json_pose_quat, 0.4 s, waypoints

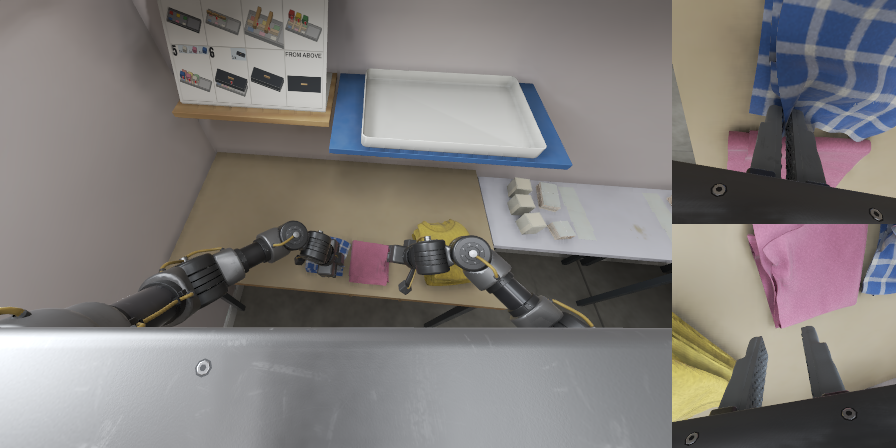R 423 -186 890, 38 14 -91, 10 98 19, 30. L 431 -5 791, 11 -29 -95, 98 -12 15, 6. Base. Head 0 60. Camera 117 0 1620, 50 0 -87, 0 -100 0
{"right": {"position": [0.423, -0.186, 0.890], "rotation": [0.191, 0.067, 0.976, 0.082], "gripper": 0.030}, "left": {"position": [0.431, -0.005, 0.791], "rotation": [0.146, 0.745, 0.648, -0.055], "gripper": 0.006}, "base": [0.000, 0.000, 0.000], "head": [0.001, 1.048]}

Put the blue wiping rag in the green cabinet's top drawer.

{"right": {"position": [0.422, -0.186, 0.890]}, "left": {"position": [0.410, -0.003, 0.798], "rotation": [0.146, 0.741, 0.653, -0.054], "gripper": 0.024}}
